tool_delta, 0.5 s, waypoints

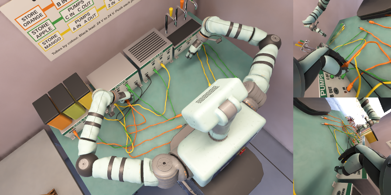R 161 956 654, -8 99 8, -77 -1 -63, 20, tips 12 23 104, 18 55 105, 4 55 105. L -203 957 391, -4 99 10, -87 1 -49, 10, tips 12 -28 104, 17 -51 105, 4 -51 105. Base. Camera 1104, -10 92 39, 99 10 0

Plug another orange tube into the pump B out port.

R500499500501499501501t500500500i500501500m500501500 L464507534497499481490t502482494i500510496m500505498 B500499500
